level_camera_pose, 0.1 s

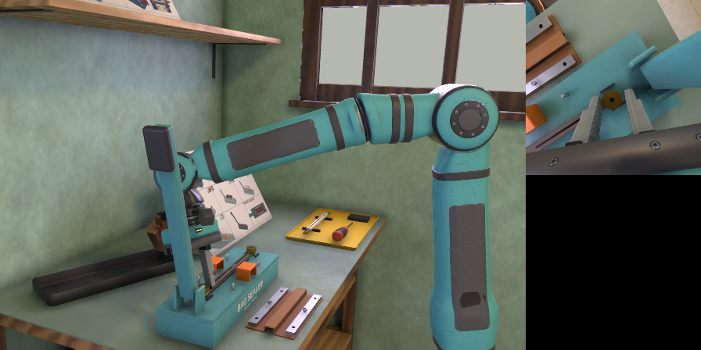R -109 417 907, 23 95 -20, -68 1 -74, 31. Camera 1305, 1 21 98, 100 -3 0
R473604477523595480432501426031

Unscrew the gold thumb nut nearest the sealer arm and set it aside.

R473604477508595470404500473037
